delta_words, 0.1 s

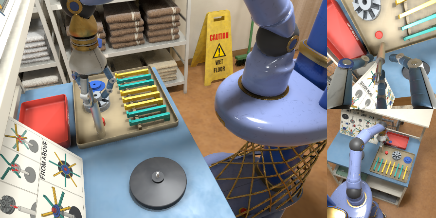R -202 426 543, -8 100 -3, 83 5 -56, 42, tips 0 -29 146, 25 15 146, -25 14 146. Base. Camera 585, -1 66 75, 100 2 0

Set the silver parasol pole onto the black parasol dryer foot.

R left 4 down 14 near 1 tipaway 1 tipright 2 close 7t500504500i497498500m504498500 B500500500
